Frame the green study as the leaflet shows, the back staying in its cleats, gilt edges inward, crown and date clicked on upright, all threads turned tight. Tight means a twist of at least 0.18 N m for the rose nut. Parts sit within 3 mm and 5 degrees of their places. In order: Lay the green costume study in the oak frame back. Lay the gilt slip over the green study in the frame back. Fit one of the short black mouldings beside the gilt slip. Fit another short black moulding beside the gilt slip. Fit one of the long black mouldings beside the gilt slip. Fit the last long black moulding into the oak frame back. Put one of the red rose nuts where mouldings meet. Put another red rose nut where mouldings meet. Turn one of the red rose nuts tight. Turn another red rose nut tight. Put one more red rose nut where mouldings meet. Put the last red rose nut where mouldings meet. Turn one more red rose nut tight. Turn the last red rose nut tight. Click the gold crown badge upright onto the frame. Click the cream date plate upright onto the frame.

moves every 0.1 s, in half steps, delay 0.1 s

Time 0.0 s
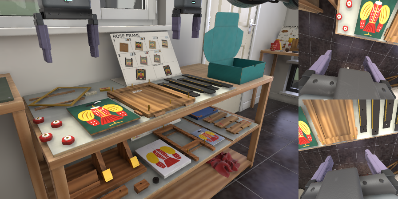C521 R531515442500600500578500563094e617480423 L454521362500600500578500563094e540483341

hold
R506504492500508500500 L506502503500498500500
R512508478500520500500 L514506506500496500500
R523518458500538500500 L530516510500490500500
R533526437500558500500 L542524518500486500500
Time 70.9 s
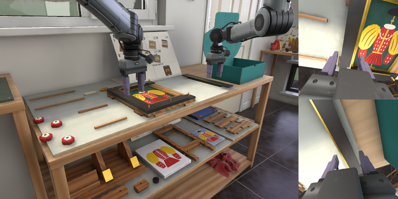C521 R583573513500600500584500554059e603500433 L481566432500600500578500563057e452472356

R496504501500484502500
hold
hold
hold
hold
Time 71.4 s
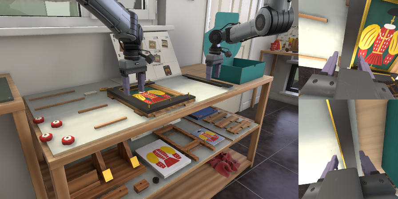C521 R582573514500600500578500563062e604500434 L481566432500600500578500563057e452472356

hold
R498504500
R498508500
R500512500
R500516500
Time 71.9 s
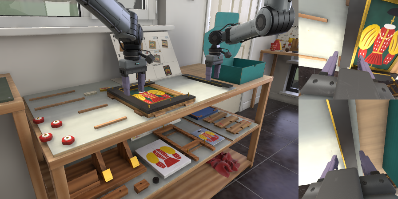C521 R582575514500600500578500563062e605500434 L481566432500600500578500563057e452472356

R500520500
R500522500
R500516502
R500510500
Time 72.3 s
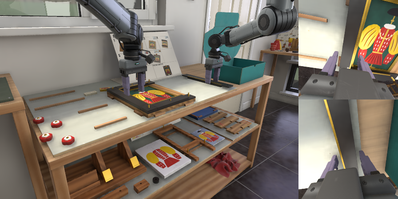C521 R582579514500600500578500563062e607499436 L481566432500600500578500563057e452472356

R500506500
hold
hold
R500498500500500498468
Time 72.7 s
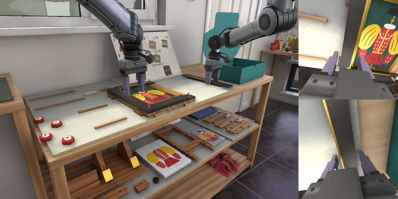C521 R582580514500600500578500563062e608499436 L481566432500600500578500563057e452472356

hold
hold
hold
hold
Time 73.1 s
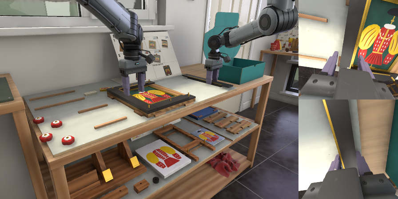C521 R582580514501600500578499563043e608499436 L481566432500600500578500563057e452472356

hold
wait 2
R498490500
R498478500
R498458502
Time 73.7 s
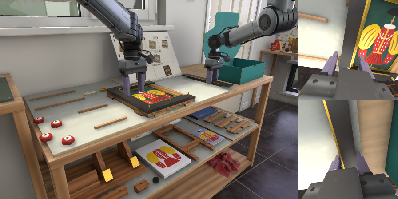C521 R582578514501600500578499563043e607500435 L481566432500600500578500563057e452472356

R498444498
R488448486
R473460471
R456476453
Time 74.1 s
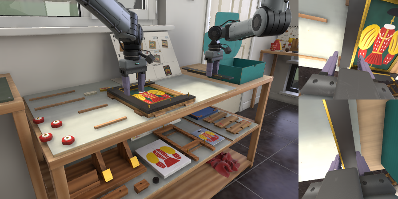C521 R579567510500600500578499563043e598501429 L481566432500600500578500563057e452472356

R442490439
R435498431
R434500429500500502500
R434500429
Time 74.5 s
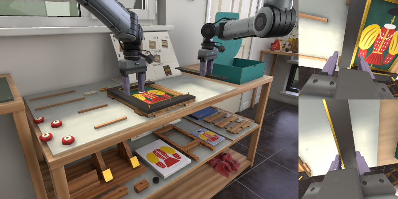C521 R565566496501600500578499563043e598501418 L481566432500600500578500563057e452472356

R434500429
R432500429
R434500429
R434500429
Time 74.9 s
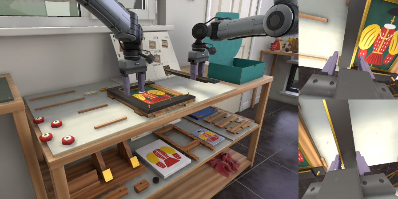C521 R550566480501600500578499563043e604500414 L481566432500600500578500563057e452472356

R435500431
R442506439
R454512451
R471514470
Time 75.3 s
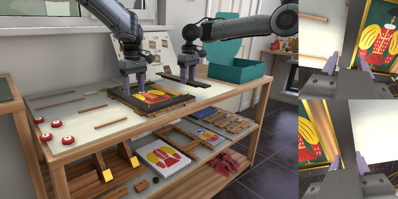C521 R538567467501600500578499563043e608500416 L481566432500600500578500563057e452472356

R486512485
R495506495
hold
hold
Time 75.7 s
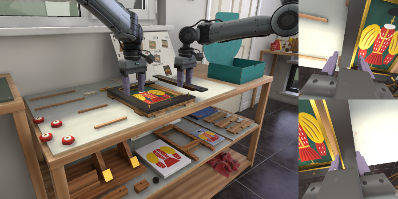C521 R536569465500600500578500563043e608500418 L481566432500600500578500563057e452472356

R483500503
R467500504
R454498506
R454498506
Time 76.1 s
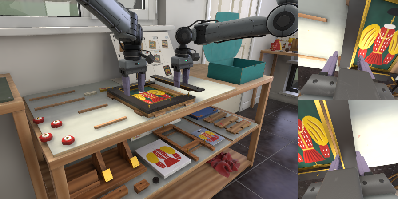C521 R530569466501600500578500563043e604501421 L481566432500600500578500563057e452472356

R463502503
R475508502
R488512500
R496514501
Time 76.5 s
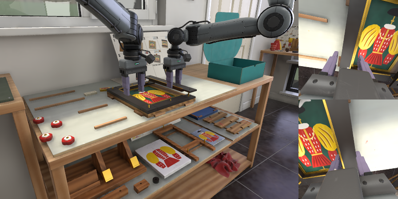C521 R523570466500600500578500563043e600501425 L481566432500600500578500563057e452472356

R500512500
R500508500500498502500
hold
R500502500
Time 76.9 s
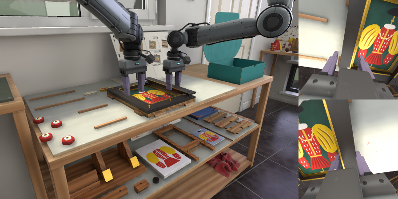C521 R524573466500600500578500563043e600501426 L481566432500600500578500563057e452472356

R500502500500500500500
hold
hold
R498500500
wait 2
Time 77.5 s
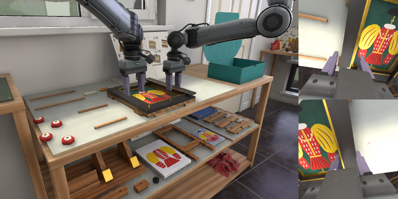C521 R523573466500600500578500563043e600501426 L481566432500600500578500563057e452472356

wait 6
R500500500
R500506500
R502512502
R502512502e501498516
R502512500e501498516
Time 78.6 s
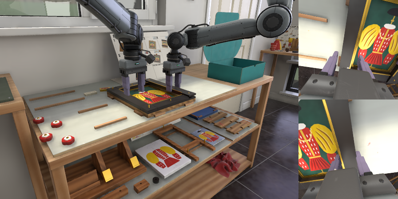C521 R523575466499600500578501563043e601501429 L481566432500600500578500563057e452472356

Re497500506
hold
hold
R502502498
R500498498
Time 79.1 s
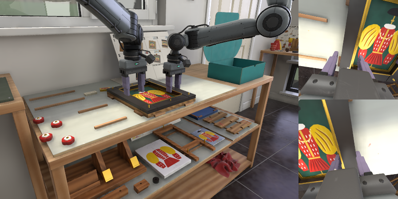C521 R523575466499600500578501563043e601501429 L481566432500600500578500563057e452472356

R500496498
R500494498
R501496496
R501500496
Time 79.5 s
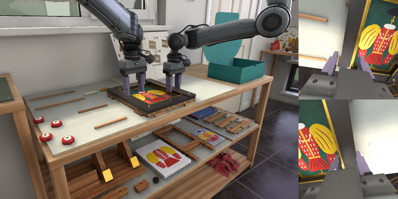C521 R524574466500600500578500563043e601501428 L481566432500600500578500563057e452472356

R503504496
R503506496
R502508498
R502508498
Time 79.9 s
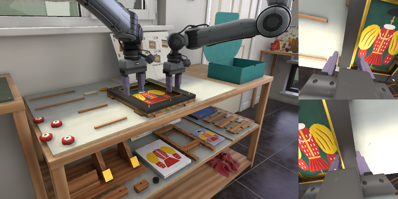C521 R523575466499600501578500563043e601501429 L481566432500600500578500563057e452472356

R502506500
R500506502
hold
hold
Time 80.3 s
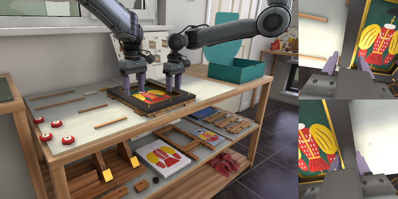C521 R523575466499600500578500563043e601501429 L481566432500600500578500563057e452472356

R500502502
R500498502
R502496502
R500494500
R502496502
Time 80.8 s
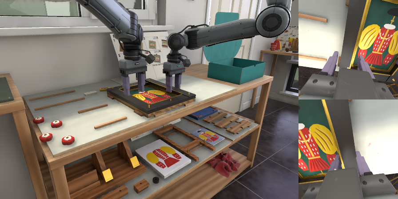C521 R524575466500600500578500563043e601501428 L481566432500600500578500563057e452472356

hold
R502502502
R502506502
R502508500
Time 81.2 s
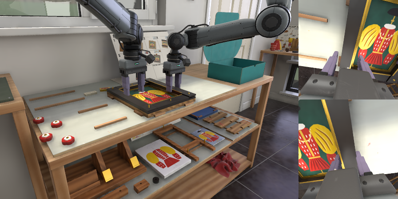C521 R524575466500600499578501563043e600501428 L481566432500600500578500563057e452472356

R502506500
R500504500
R498502500
hold
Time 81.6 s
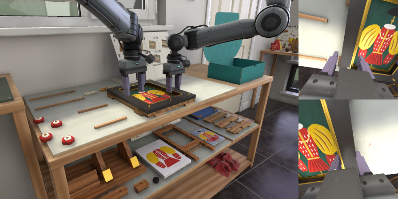C521 R524576466501600499578500563043e600501429 L481566432500600500578500563057e452472356

hold
R498502500502500502514
hold
hold
hold
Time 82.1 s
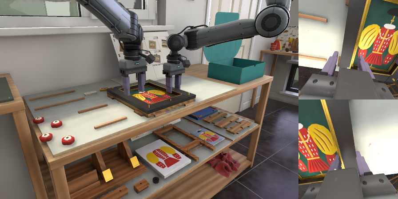C521 R523576466500600499578500563053e600501429 L481566432500600500578500563057e452472356

hold
hold
hold
R500488500
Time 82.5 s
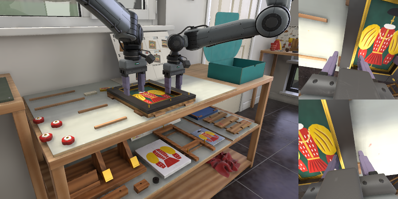C521 R523576466500600500578500563057e601501429 L481566432500600500578500563057e452472356

R502476500
R508462503
R516454511
R538462523
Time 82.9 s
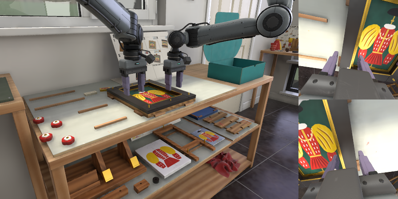C521 R525570467499600500578501563057e600501424 L481566432500600500578500563057e452472356

R561478536
R579490545
R586494550
R588496553
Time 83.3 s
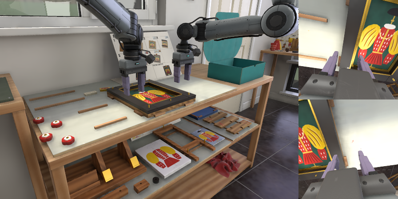C521 R539565475499600500578501563057e602500415 L481566432500600500578500563057e452472356

R586498552
R586498552
R588498553
R588496553
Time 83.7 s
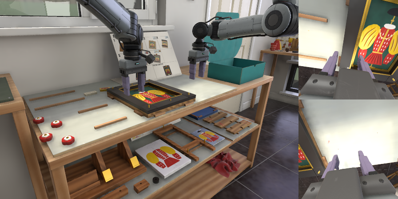C521 R558565486499600500578501563057e598500412 L481566432500600500578500563057e452472356

R588496553
R588496553
R588496553
R584496550
